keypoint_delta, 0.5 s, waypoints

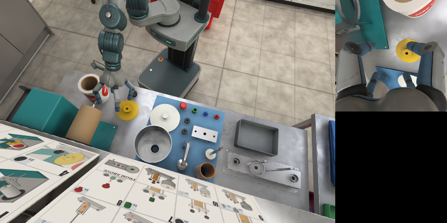R -228 704 339, -15 89 -42, 93 27 26, 110, tips 0 -64 158, 65 0 157, 0 65 157, -65 0 158. Base. Camera 850, 2 93 37, 100 -2 0

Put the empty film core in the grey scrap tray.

R472449513503390422463461407t500499500i500500500m500500500r500500500 B500500500
